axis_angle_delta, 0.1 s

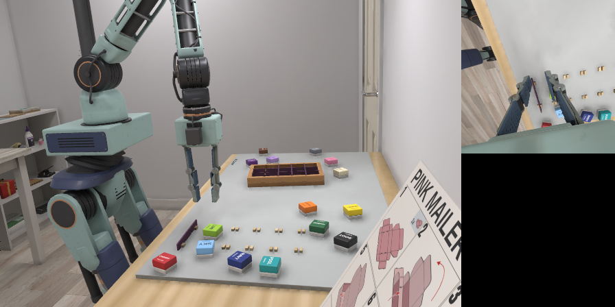R 401 -211 88, 0 0 -100, 100 3 0, 34. Base. Camera 706 -1052 401, -26 93 -24, 97 25 -8

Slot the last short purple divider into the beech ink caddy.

position: -2.0 -5.3 -1.1; rotation: -0.42 0.32 -0.85 0.6
base: 0.0 0.0 0.0
